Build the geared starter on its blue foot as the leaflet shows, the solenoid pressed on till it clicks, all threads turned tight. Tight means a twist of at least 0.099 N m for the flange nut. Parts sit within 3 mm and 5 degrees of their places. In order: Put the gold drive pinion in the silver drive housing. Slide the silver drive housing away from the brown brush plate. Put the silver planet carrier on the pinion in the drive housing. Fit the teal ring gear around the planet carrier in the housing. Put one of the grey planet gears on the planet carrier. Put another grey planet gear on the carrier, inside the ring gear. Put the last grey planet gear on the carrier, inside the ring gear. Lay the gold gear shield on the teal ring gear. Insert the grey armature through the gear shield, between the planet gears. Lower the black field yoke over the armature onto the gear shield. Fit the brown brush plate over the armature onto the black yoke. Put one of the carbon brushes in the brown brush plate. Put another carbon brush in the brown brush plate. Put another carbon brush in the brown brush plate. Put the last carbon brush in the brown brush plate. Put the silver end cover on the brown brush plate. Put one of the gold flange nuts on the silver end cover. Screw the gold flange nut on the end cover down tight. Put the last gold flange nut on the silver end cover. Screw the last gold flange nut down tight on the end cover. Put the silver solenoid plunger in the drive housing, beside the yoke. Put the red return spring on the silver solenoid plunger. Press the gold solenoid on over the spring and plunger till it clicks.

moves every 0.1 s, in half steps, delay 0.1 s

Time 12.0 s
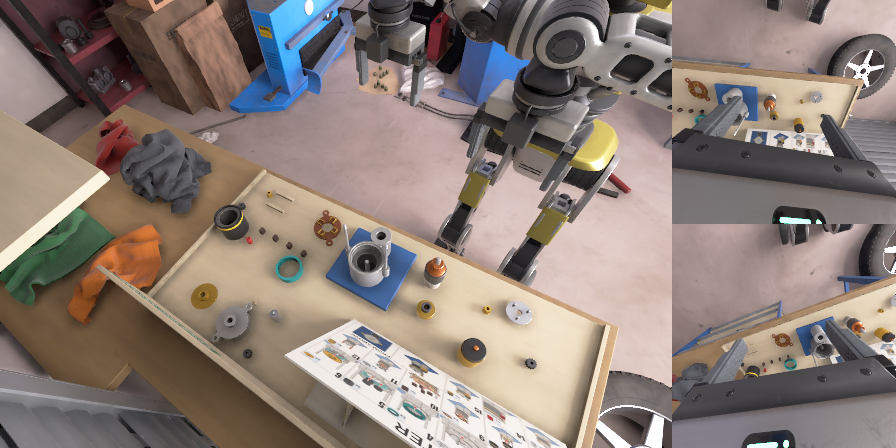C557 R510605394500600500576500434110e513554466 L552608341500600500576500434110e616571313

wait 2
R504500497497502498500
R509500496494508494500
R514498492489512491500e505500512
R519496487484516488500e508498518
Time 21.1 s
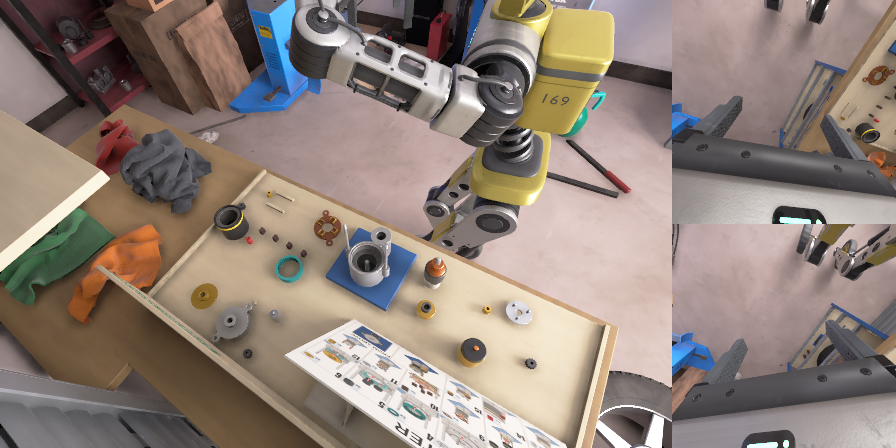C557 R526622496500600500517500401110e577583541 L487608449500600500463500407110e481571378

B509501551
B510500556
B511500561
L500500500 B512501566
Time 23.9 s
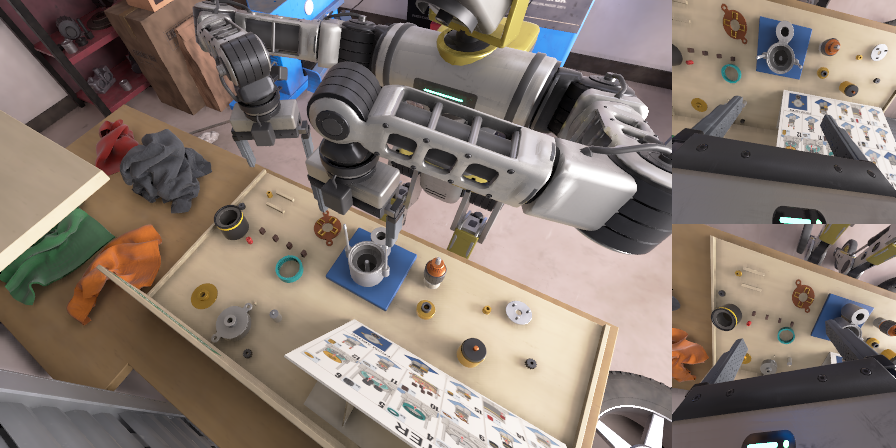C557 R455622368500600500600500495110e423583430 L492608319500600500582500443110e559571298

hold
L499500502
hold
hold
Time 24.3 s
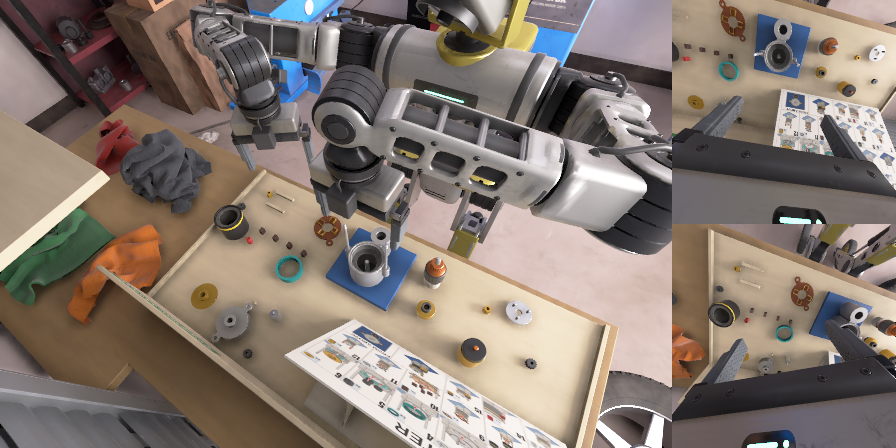C557 R455622367500600500600500495110e423583429 L492608319500600500583500444110e559571298

hold
R499518490 L514520496
R496538479500500500486 L528544491500500500489
R495558465 L539566483
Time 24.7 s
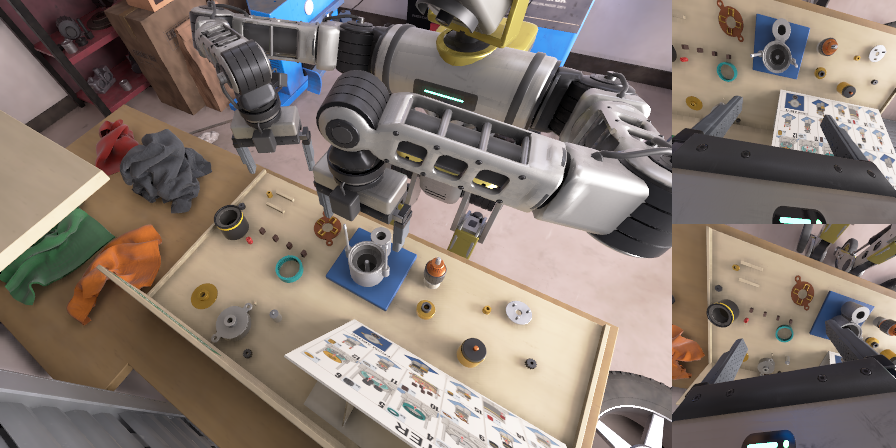C557 R454626364500600500600500495098e423585428 L495613318500600500583500444099e562573296

R492572457500500500460 L547580483500498500470
R490580453 L549588482
R490580453500500500460 L549590482500500500471
R488580452499500502463e499522461 L548592483
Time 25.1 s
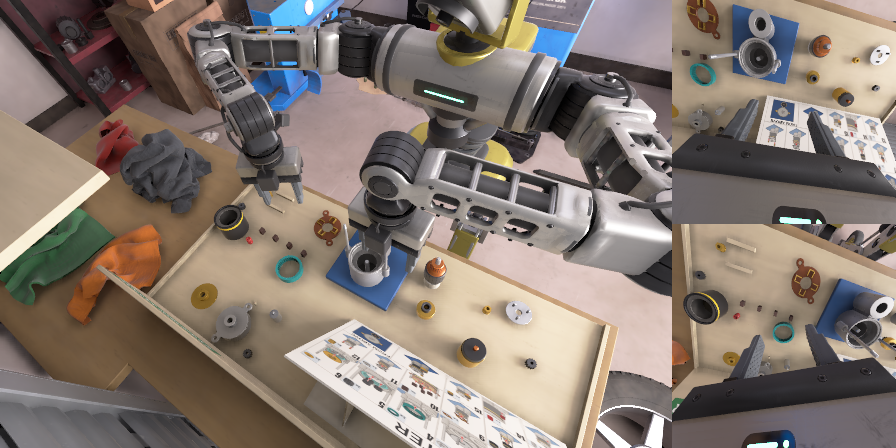C557 R453640356501600501600499495044e422589422 L504629314500600500583500445055e570581291

R485580453499500502488e501522462 L548592483500498500494
R484580454e502526464 L548590483
R483580456 L547590483e548540492
R484572459 L543584485e541536496
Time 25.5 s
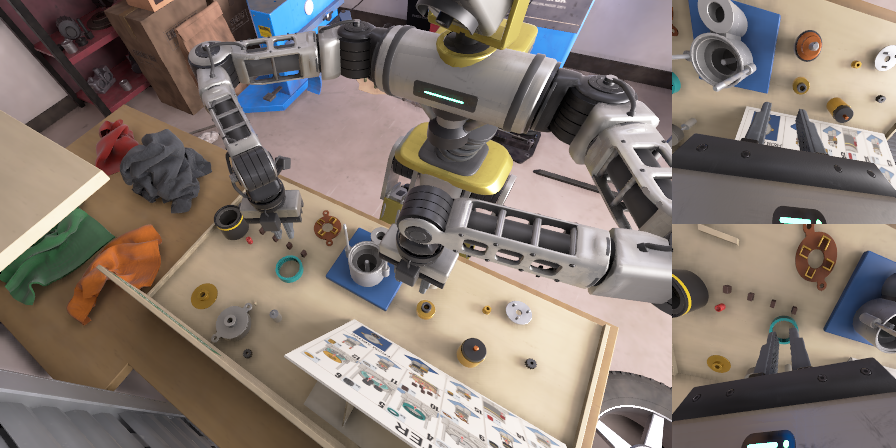C557 R449660344500600501600500495016e422596410 L516652310500600500584500445036e584593287

R487562465 L536576488e536534497
R491546475 L528560491e525526500
R495530484 L517538494
R498514492 L508516498500498500500
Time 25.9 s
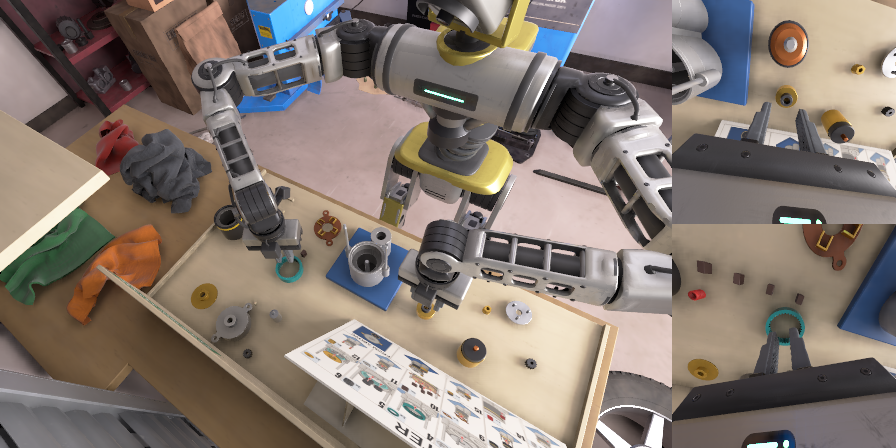C557 R447671339500600501600500495016e424600405 L523665308500600500584500445036e591599286

L503504499
R500500500
hold
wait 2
L499518502
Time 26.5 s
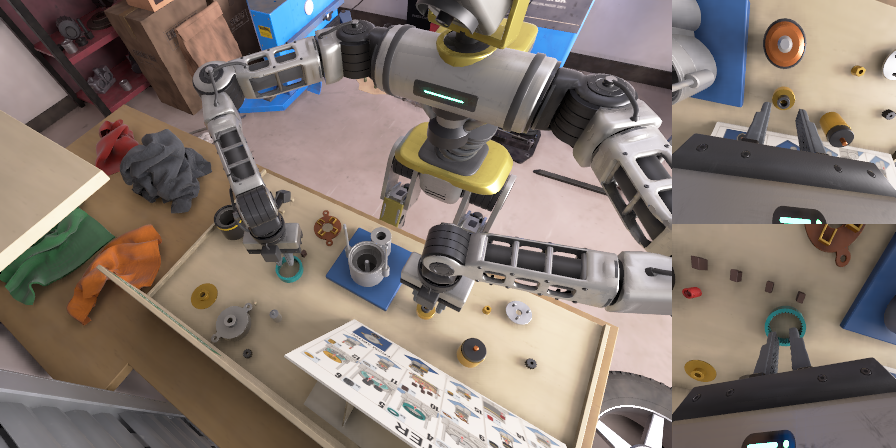C557 R447671338500600500600500495016e424601404 L523666308500600500584500446036e591599286

L499536502
L499538502
L500528500
L500514500
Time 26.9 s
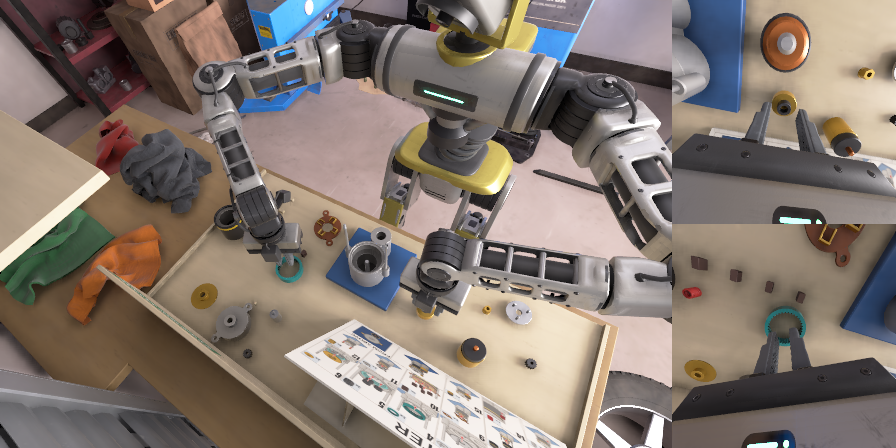C557 R447671338500600500600500495016e424601404 L523672308500600500584500446036e590603286

L500504500
hold
L500500500500502500489
hold
hold
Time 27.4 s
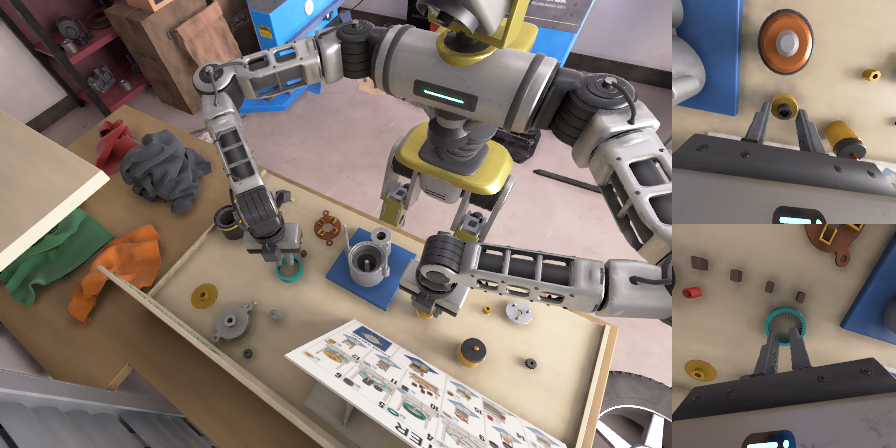C557 R447671338500600500600500495016e424601404 L523673308500600500584500445025e590603286

hold
L500500500500498500484
hold
L500496500500502500500
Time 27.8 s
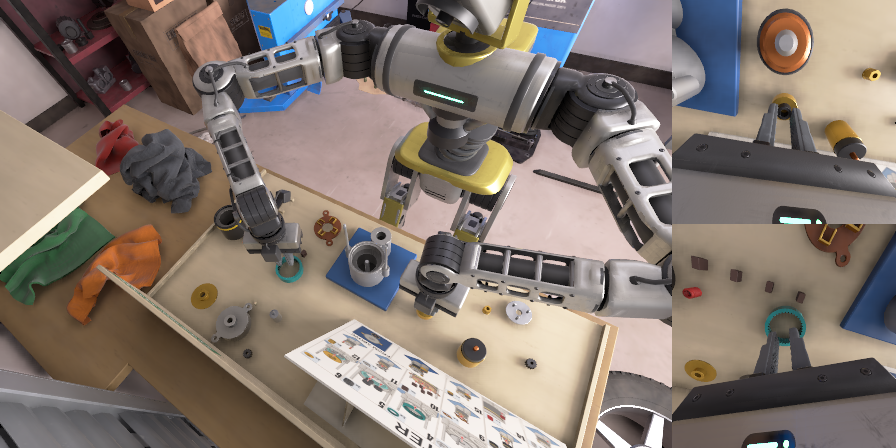C557 R447671338500600500600500495016e424601404 L523673308500600500584500446019e590603286

L496478503500506500500
L491454504500512500500
L481436510500522500500
L469426519500532500500
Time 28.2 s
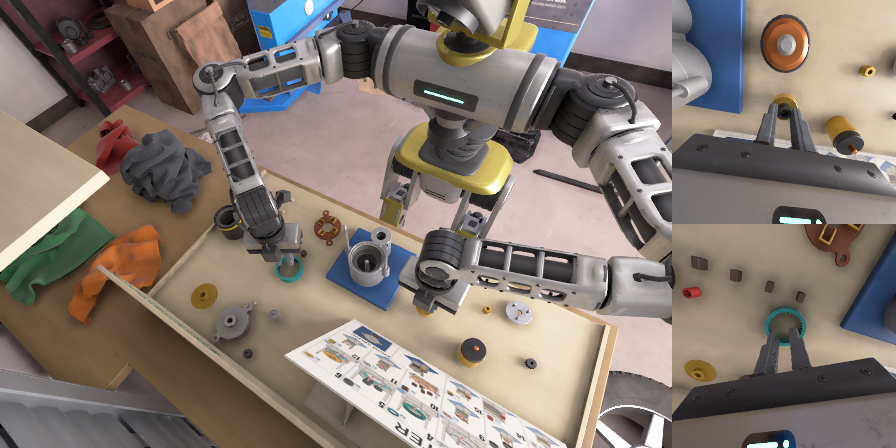C557 R447671338500600500600500495016e424601404 L522668309500600500581500442019e590601286

L456426526500536500500
L449432533500538500500
L444446542500538500500
L441460552500536500500
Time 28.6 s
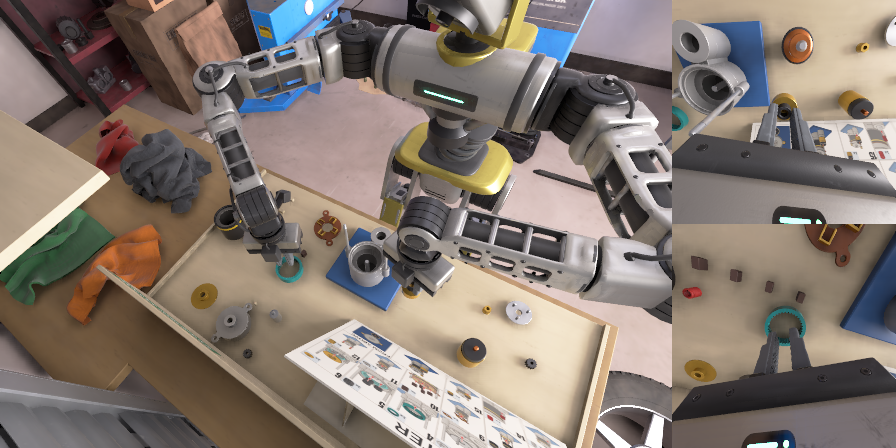C557 R447671338500600500600500495016e424601404 L512651315500600500561500420019e576593287

L446478564500536500500e426482518
L453494572500536500500e426490522
L459510594502536501500e427502523
R494500506498502499500 L466518602502534501500e430506527
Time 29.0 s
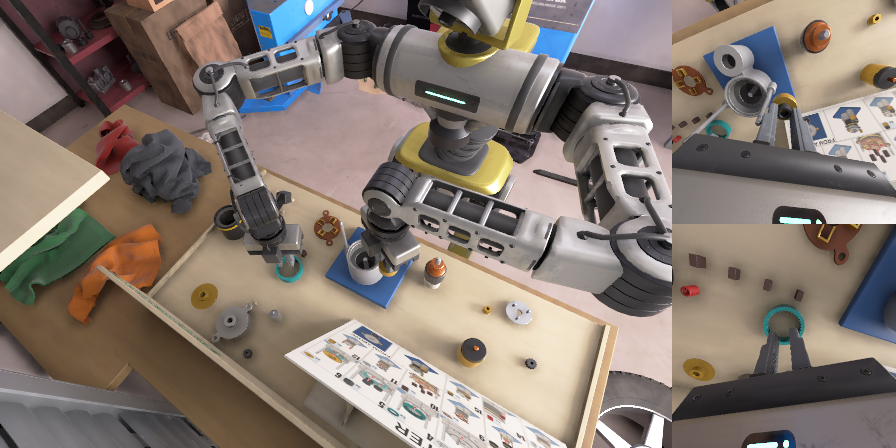C557 R448671337499600501600501496016e424600404 L502647326501600500538500407019e562590291

R494500506 L475516582502526501500
L488510555502516501500
R500500500 L499498497497500501500
hold
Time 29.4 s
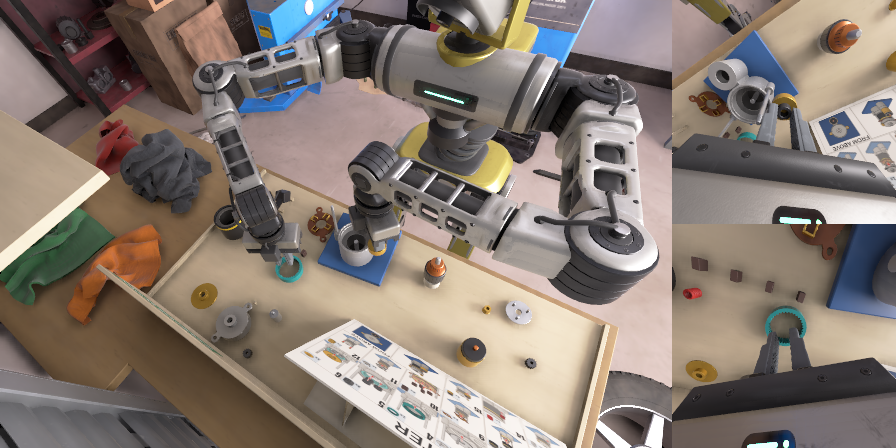C557 R447671338500600500600500495016e423601405 L499648334501600500527500404019e558590293

hold
hold
R503500499 L503500499
L502498492
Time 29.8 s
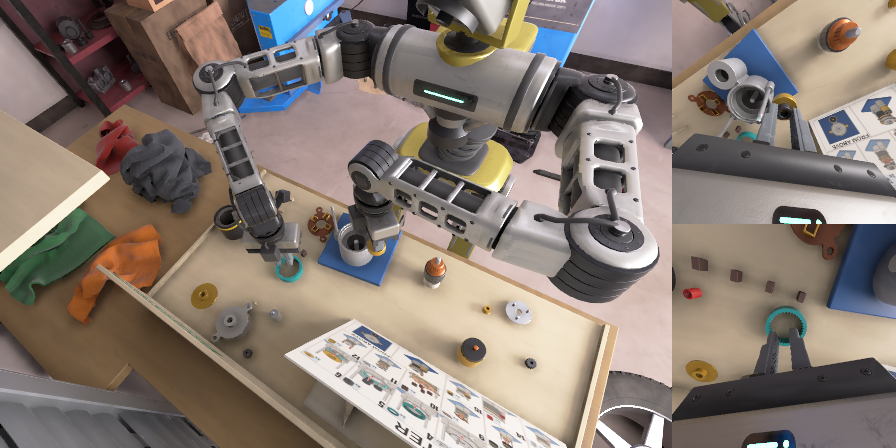C557 R447671338500600500600500495016e423601405 L499648334500600499526499404019e558590293

L504494477
R497500501 L499490465
L491488458
L481486469500498500500
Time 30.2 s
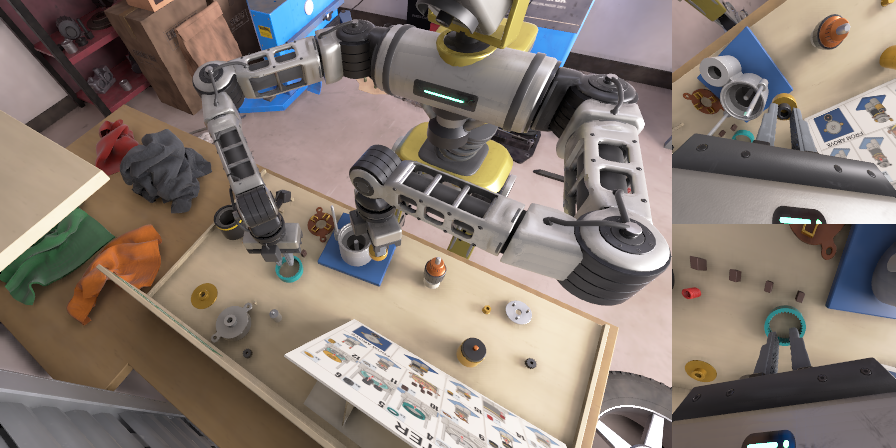C557 R447671338500600500600500495016e424601405 L499647329500600499527499404019e561590292

L463490500500496500500
L453496531500494500500
L454502550500494500500
L465506558502494501500
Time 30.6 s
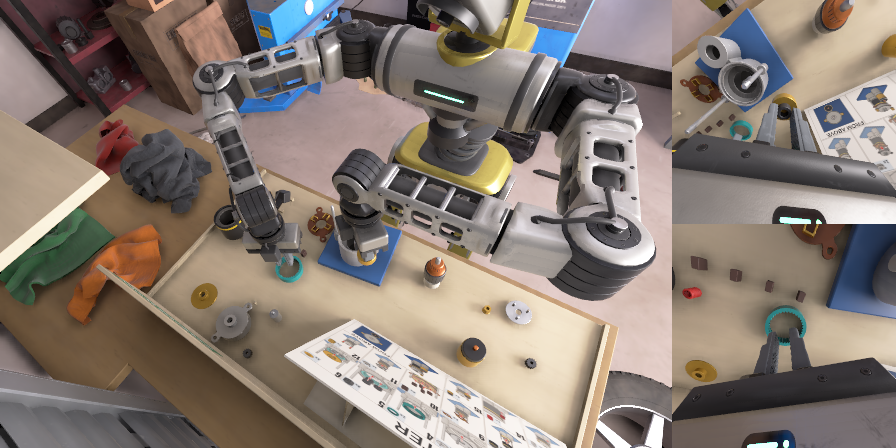C557 R446671338500600500600500495016e424601405 L491645330501600499530499405019e552590296

L480512564502492501500
L492516560
L503516548500496500500
L508512530500496500500
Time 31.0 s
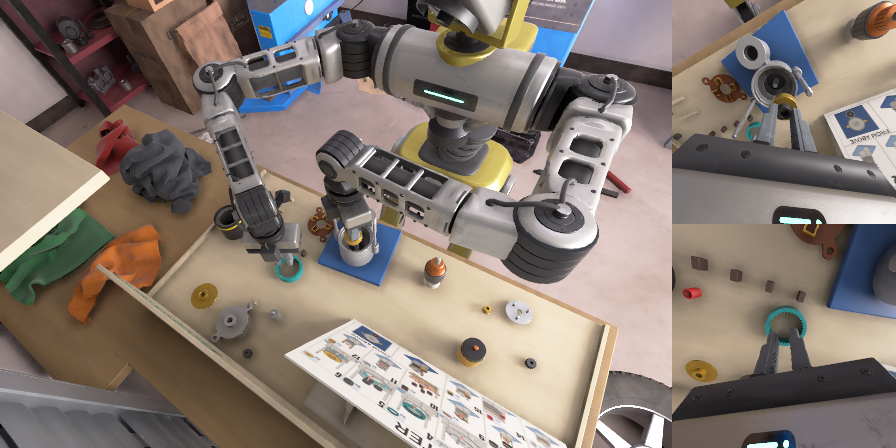C557 R446671338500600500600500495016e424601405 L487648343501600500534500406019e544591301

L507506513
hold
hold
L500516500
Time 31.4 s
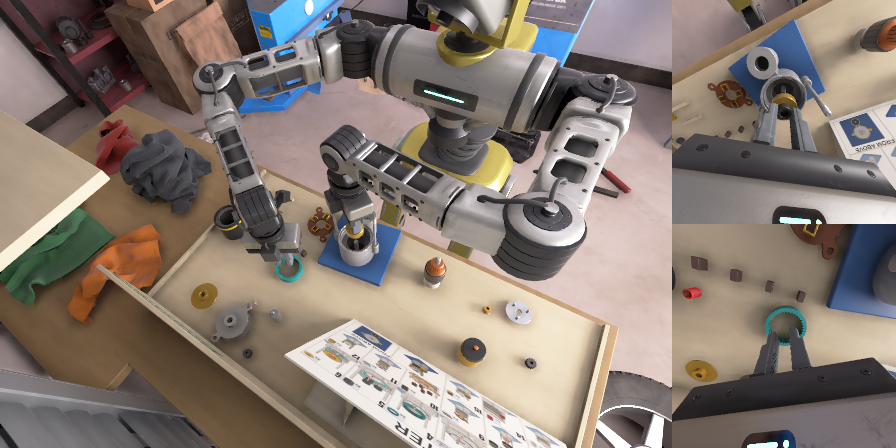C557 R447671338500600500600500495016e424601405 L488649346501600500535499406019e544591301

L500532500
L499534502
L499526502
L500520500
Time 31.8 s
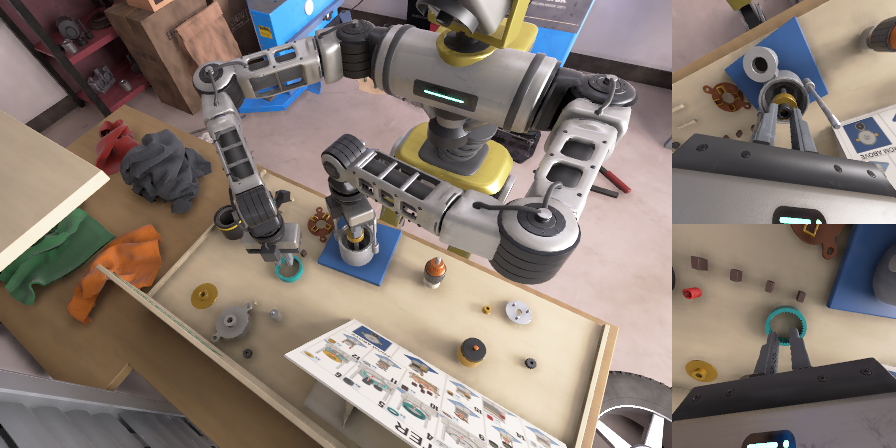C557 R447671338500600500600500495016e424601405 L488655346501600500535500406019e544594301

L500516500
hold
L500502500
hold
